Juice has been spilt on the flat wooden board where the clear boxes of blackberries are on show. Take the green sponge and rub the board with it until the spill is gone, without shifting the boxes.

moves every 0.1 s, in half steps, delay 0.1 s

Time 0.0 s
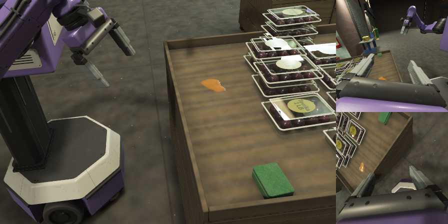C538 R466590400543590506448530420094e384590362 L505584531496507400406532507094e430550599

hold
R510504498
R527512492498504500500
R556522484494508501500
R585534478490512502500
R608542471486516503500
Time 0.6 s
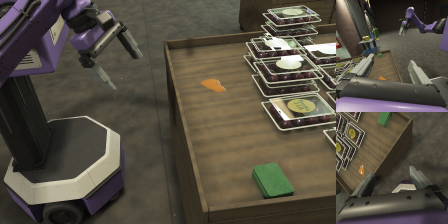C538 R472592398542591503446528421094e386589362 L505584531496507400406532506094e430550599

R622548467484520501500
R627552463480526500500
R629552463478528501500
R629554463475530499500
R629554461475530499500
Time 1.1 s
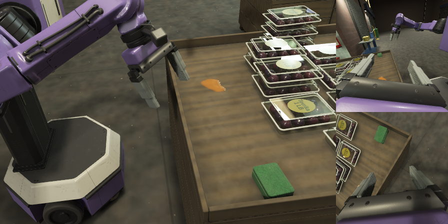C538 R495602391539591487434518427094e403579362 L505584531496507400406532506094e430550599

R629556461473530497500
R626556459473530495500
R624560460474530495500
R622562460474528495500e610498567
R616564460476526495500e605510574
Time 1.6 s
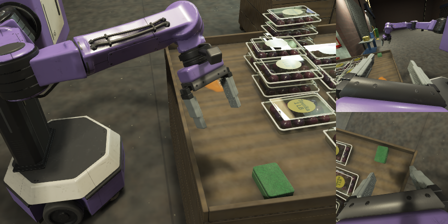C538 R522614382534586462419506441094e427571370 L505584531496507400406532506094e430550599

R608568461478522494500
R595568464482518493500
R579566469487514495500
R562562473489510494500
R546560476
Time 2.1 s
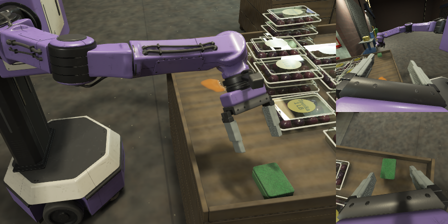C538 R546630373527579444410500456094e447575386 L505584531496507400406532506094e430550599

R533550481
R520538486
R511522492
hold
hold
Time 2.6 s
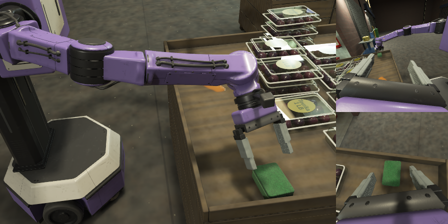C538 R551639370527577442410500457094e454581395 L505584531496507400406532506094e430550599

hold
R503514495
R509530492500498500500
R514552487500496500500
R517566482500494500500
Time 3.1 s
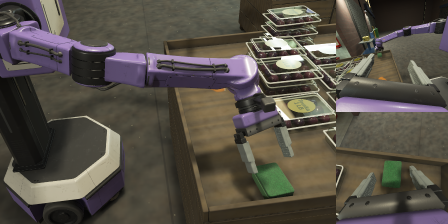C538 R552641369528577442410500457094e454583396 L505584531496507400406532506094e430550599

R514566481
R511560483
R508542488
R504528491
R503514495
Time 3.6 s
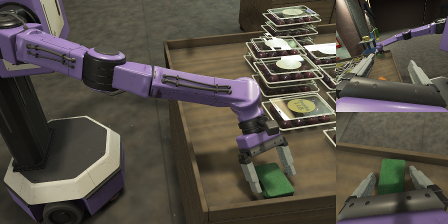C538 R554654366529577443411500455094e457591403 L505584531496507400406532506094e430550599

hold
hold
R500498500500500500460
R500498500500500500460
R500498500500500500460
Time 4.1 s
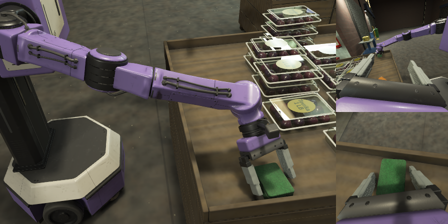C538 R555656365529577443411500454092e458592405 L505584531496507400406532506094e430550599

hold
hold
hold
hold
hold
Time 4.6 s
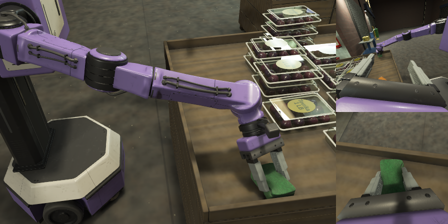C538 R555655365529577443411500454053e458592405 L505584531496507400406532506094e430550599

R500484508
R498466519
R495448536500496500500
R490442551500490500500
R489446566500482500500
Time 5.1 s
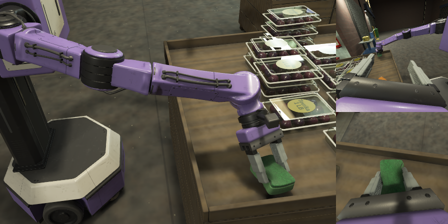C538 R555650369530577443412500453057e457589401 L505584531496507400406532507094e430550599

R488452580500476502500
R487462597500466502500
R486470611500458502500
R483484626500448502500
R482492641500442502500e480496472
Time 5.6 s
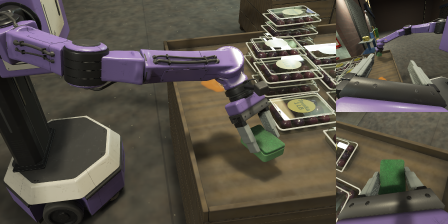C538 R552640388542577451424500435067e451580391 L505584531495507400406532507094e430550599

R480502651502434502500
R482506657502430502500
R480510659503428504500
R478510662501428504500
R476512662500430502500
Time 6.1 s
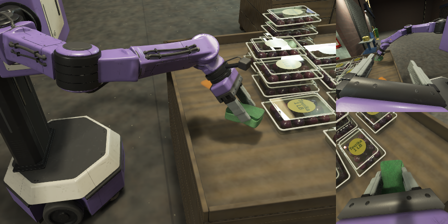C538 R548641421558578477464499407053e448580387 L505584531495507400406532507094e430550599

R474512661502436502500
R475510646502446502500
R477508627502458502500
R483506595502472502500
R489504564502482500500
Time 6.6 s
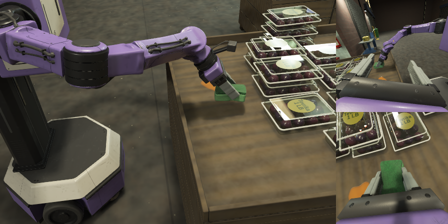C538 R544643449562579500501499400053e452580392 L505584531496507400406532507094e430550599

R495502534
hold
hold
hold
hold
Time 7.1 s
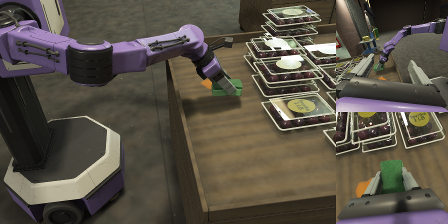C538 R543644458562579506509500400053e453581394 L505584531496507400406532506094e430550599

R496516509
R490534522
R484556540
R480568551
R477560564e518532539
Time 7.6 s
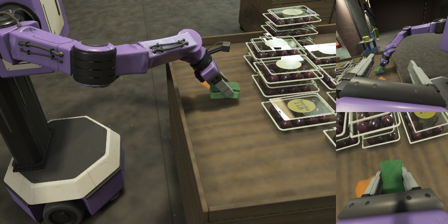C538 R541650462561579506509500400053e454583396 L505584531496507400406532506094e430550599

R475542575e520530545
R475520585500500500500e524514554
R472510594e525508562
R470508600e524506567
R468506603
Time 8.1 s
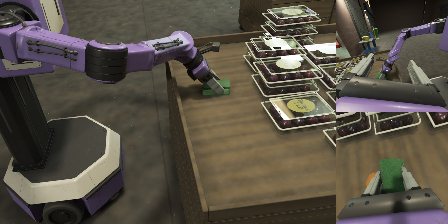C538 R536656478562578505509500400053e459587406 L504584531496507400406532507094e430550599

R468506601
R468506592
R467506566
R465506536
R473506495
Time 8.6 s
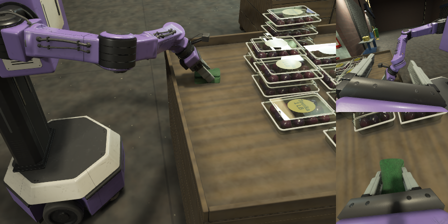C538 R530656496562578505509500400053e463588420 L504584532496507400406532506094e430550599

R485506466
R503506434
R516504411
R526504397
R529504392
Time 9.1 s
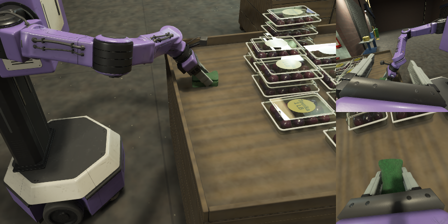C538 R528656490562578506510501400053e462587413 L504584532496507400406532506094e430550599

R531504393 L500500500
R529500394
R526484401
R526466407
R523446415
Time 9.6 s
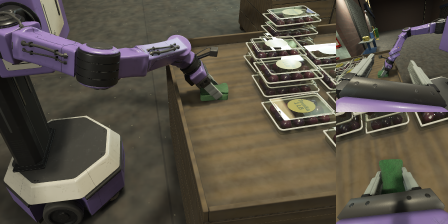C538 R534655466561579506509501400053e456586398 L505584532496507400406532507094e430550599

R519436427 L500500500
R513444442
R510460461
R506478478
hold
